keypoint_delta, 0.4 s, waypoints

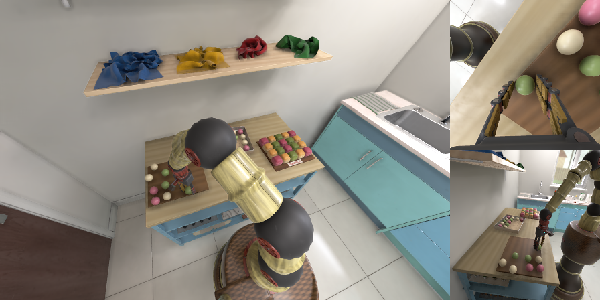R -214 845 389, 0 100 -1, -89 1 46, 53. Base. Camera 1742, 0 77 64, 100 0 0

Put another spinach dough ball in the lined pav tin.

R500500499490500506510499496
